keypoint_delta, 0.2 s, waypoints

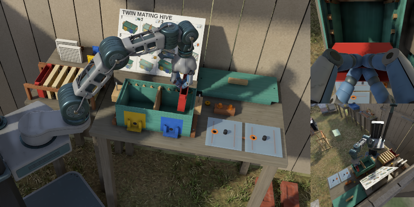R 136 988 1117, 0 100 0, 83 0 55, 2, tips 0 -11 156, 11 0 156, 0 11 156, -11 0 157. Base. Camera 1223, 1 70 71, 100 -2 0

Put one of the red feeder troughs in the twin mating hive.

R506531500504500502497500497t499525483i466499472m498463470r539499467 B500500500
